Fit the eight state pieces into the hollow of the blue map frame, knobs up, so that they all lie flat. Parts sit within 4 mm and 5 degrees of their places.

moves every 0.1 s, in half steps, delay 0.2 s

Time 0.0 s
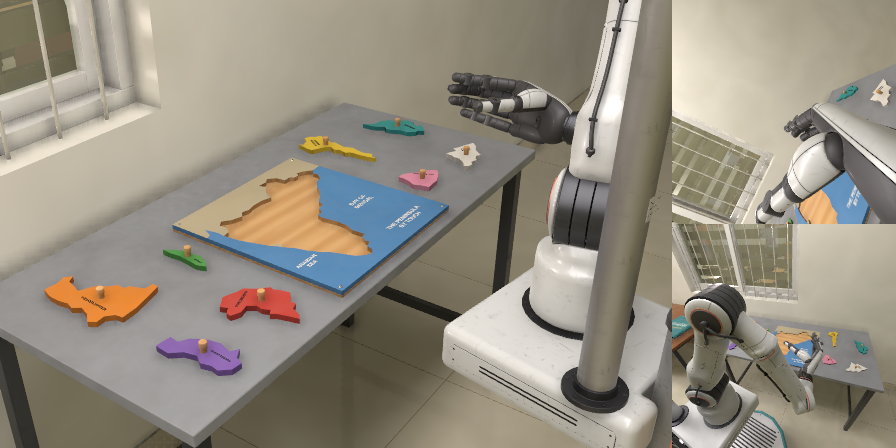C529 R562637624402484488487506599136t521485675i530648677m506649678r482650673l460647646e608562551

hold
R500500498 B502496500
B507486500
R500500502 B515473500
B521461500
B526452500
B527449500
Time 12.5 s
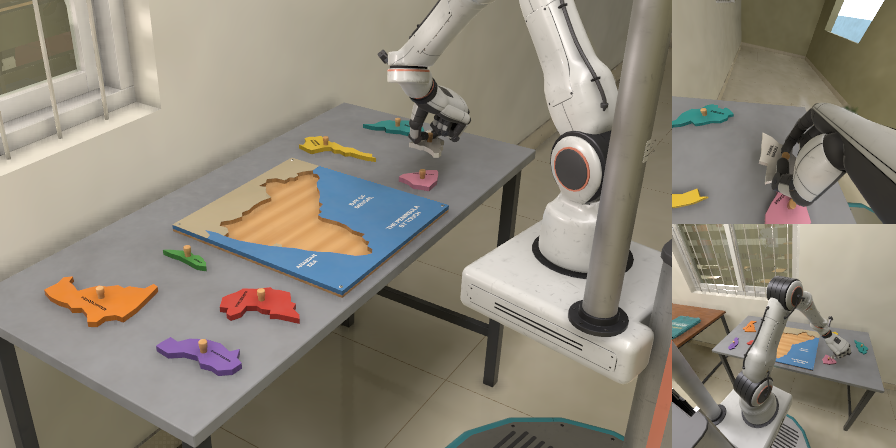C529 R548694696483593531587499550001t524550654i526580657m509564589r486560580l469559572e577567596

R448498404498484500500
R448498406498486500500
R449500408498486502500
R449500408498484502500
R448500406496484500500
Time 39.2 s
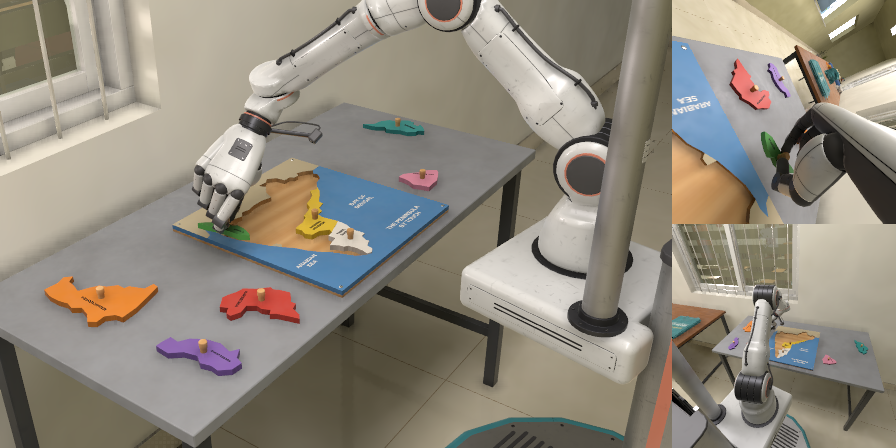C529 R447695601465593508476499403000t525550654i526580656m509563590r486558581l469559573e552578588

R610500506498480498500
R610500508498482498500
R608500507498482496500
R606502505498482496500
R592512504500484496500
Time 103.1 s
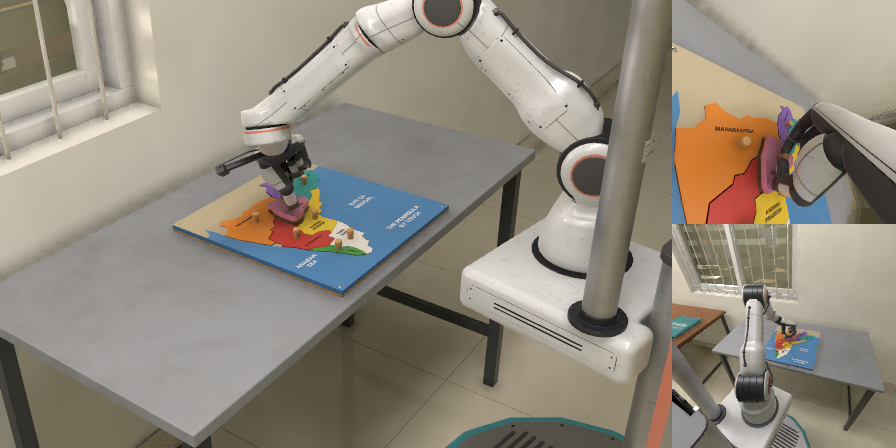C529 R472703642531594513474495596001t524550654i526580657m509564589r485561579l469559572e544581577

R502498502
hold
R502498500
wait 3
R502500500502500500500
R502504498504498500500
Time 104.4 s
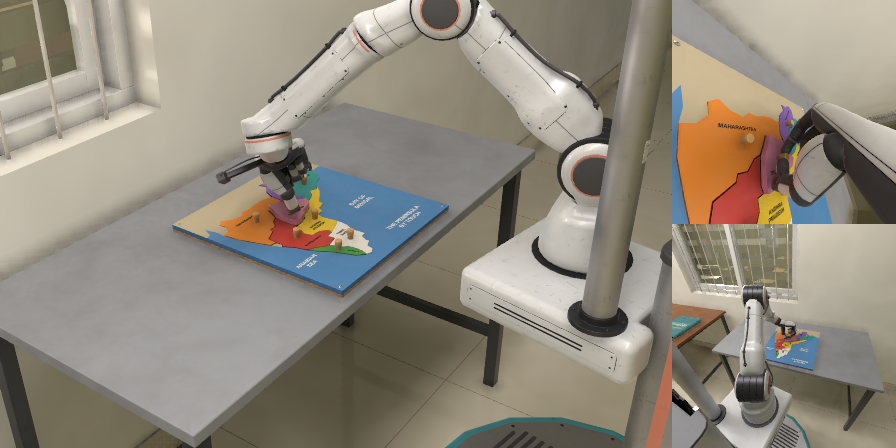C529 R472706642531594517473492596001t524550654i526580657m509564589r485561579l469559572e542583577

R502510500
R502508500
R502504500
R502502500
hold
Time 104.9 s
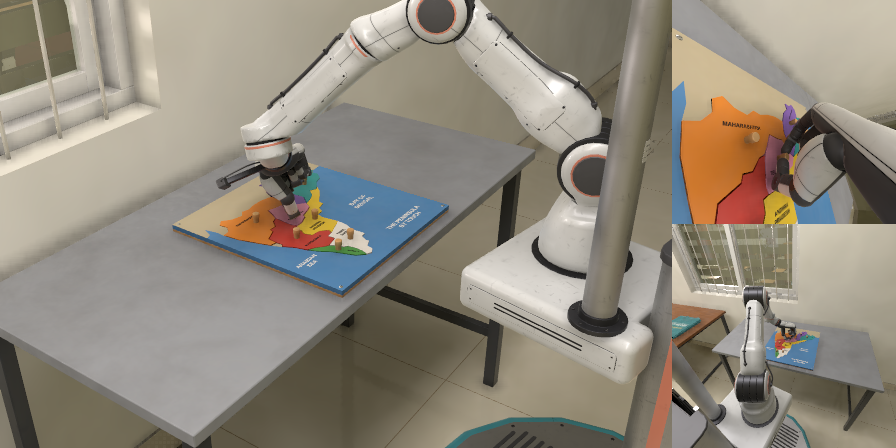C529 R472709642531594517473492596001t524550654i526580657m509564589r485561579l469559572e541584577

hold
Rt501505498i501494497
R504500500t500502499i500498499
Rt500499500i500501500
Rt500499500
Rt500498500i500502500
Rt500498500i499502500
Rt500495501i499506500m500499502r500499501l500499501
Rt500493501i499509500m500499508r500498506l501497504
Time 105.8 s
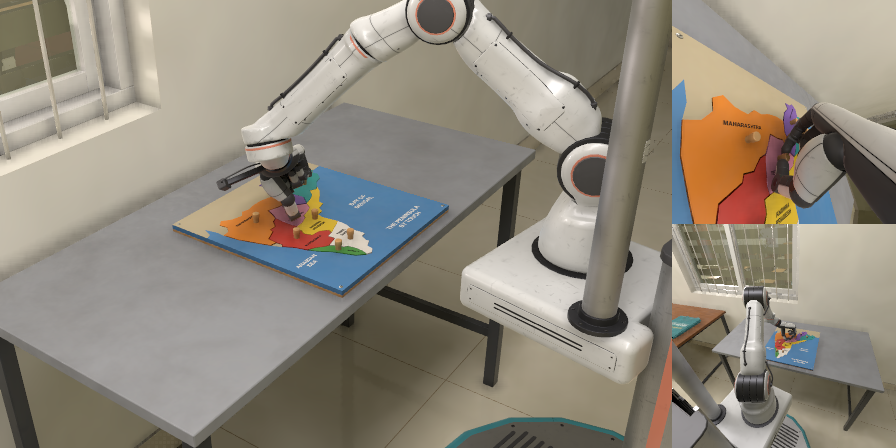C529 R472709642531594517473492596005t524547654i526582657m509564589r485561579l469559572e541584577

Rt500496500m500497510r500498505l501498504
Rm500498510r500498509l501498507
Rm499500508l501499506
R502492500m499501506r500499506l501500504
R502480500m500500503l501500502
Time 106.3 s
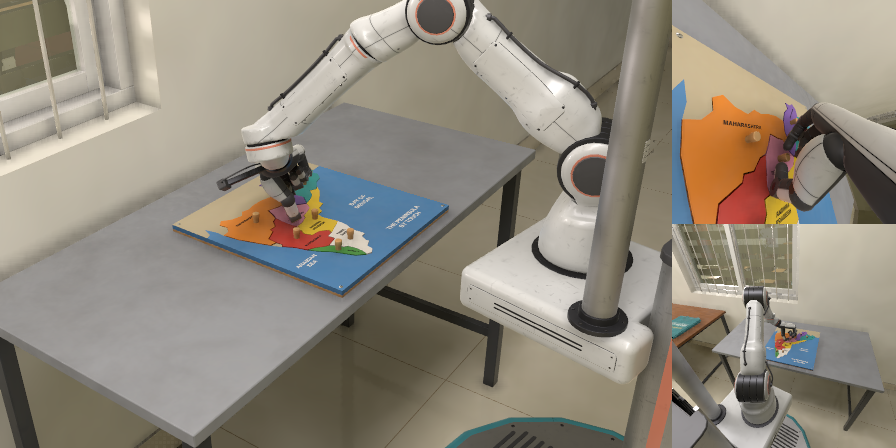C529 R472709642531594517473492596013t524542654i525591657m509561601r486557589l469556580e541584577

R504462498m500500502r500500503l501500503
R509440495
R524426484t500495501i499505500
R545420473t499489502i498511501
R564424463t496485511i497515511
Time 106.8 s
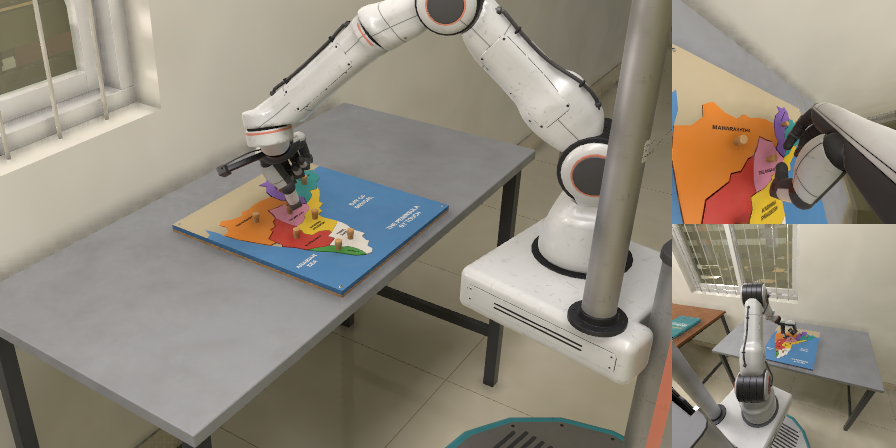C529 R474697641531594517473492596015t524541654i524593657m509561605r486557593l470556584e547577575

R575430454t497486518i498517521
R582442448t502485518i499514517
R586446447t502490511
R586454451t500495504i500503501
R579460452t500499501
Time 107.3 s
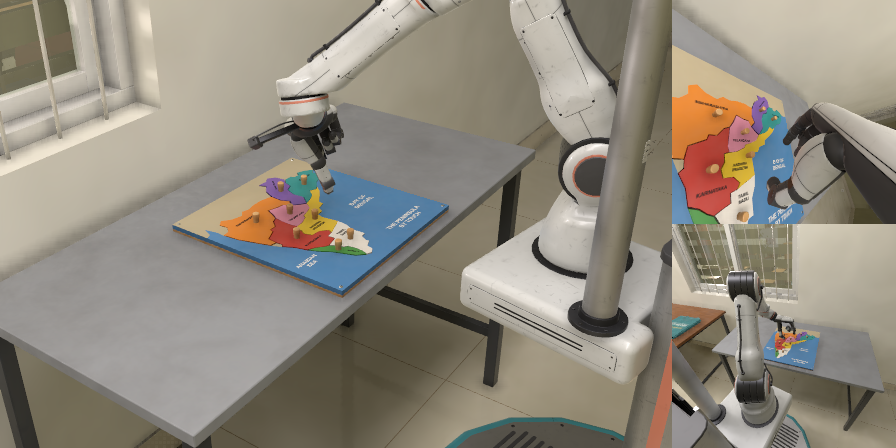C529 R494680628530594517473491596050t523518676i521616678m509562605r486557593l470556584e570561566

R571468457t501499500
R556476466t499499500
R543484476
R528488485
R515492492
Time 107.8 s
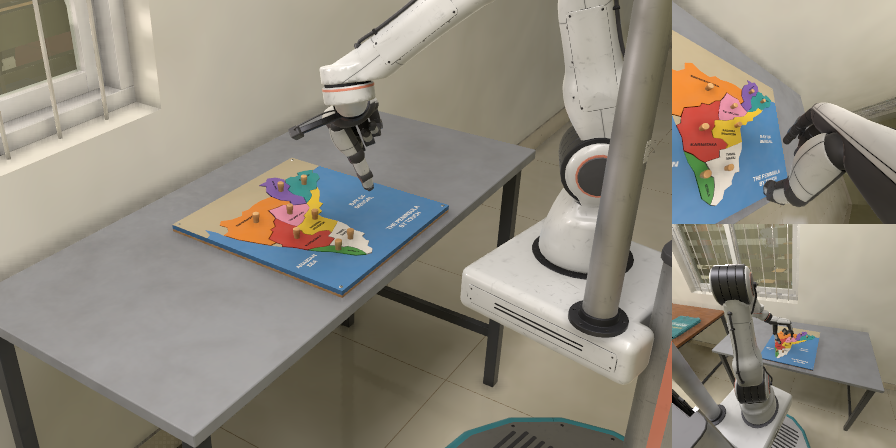C529 R511672618530594517473491596052t522516677i521617678m509562605r486557594l470556584e588555560

hold
R504500498
hold
hold
hold
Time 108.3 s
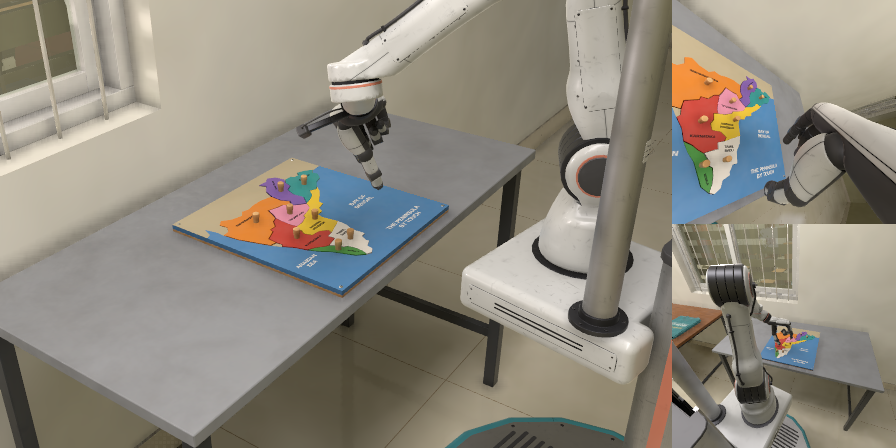C529 R513672617531594517473492596052t521516677i521617678m509562605r486557594l470556584e590555560

hold
hold
hold
hold
hold
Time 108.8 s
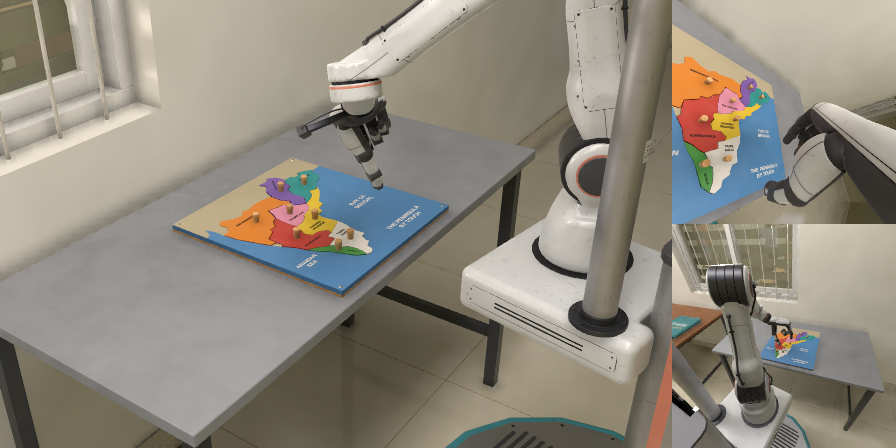C529 R513672617531594517473492596052t521516677i521617678m509562605r486557594l470556584e590555560

done
